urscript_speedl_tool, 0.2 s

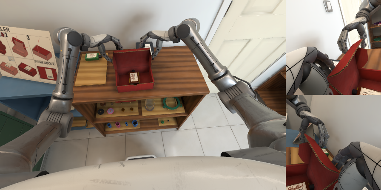R 23 454 562, -43 90 -10, -76 -30 58, 61, tips 12 11 134, 25 88 136, 6 88 135, -12 90 131. L -144 452 537, 44 90 2, -58 30 -76, 61, tips 12 -12 134, 24 -89 135, 6 -89 135, -12 -89 131. Base. Camera 637, 0 85 53, 100 0 0

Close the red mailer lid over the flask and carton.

speedl(in_tool([0.048, -0.045, 0.041, -0.24, 0.19, -0.31]), a=5) # right
rq_move(110) # right
set_thumb([0.000, 0.000, 0.000]) # right
set_index([0.000, 0.000, 0.000]) # right
set_middle([0.000, 0.000, 0.000]) # right
set_ring([0.000, 0.000, 0.000]) # right
speedl(in_tool([0.050, 0.042, 0.043, 0.25, 0.15, 0.32]), a=5) # left
rq_move(108) # left
set_thumb([0.000, 0.000, 0.000]) # left
set_index([0.000, 0.000, 0.000]) # left
set_middle([0.000, 0.000, 0.000]) # left
set_ring([0.000, 0.000, 0.000]) # left
set_base([0.000, 0.000, 0.00])
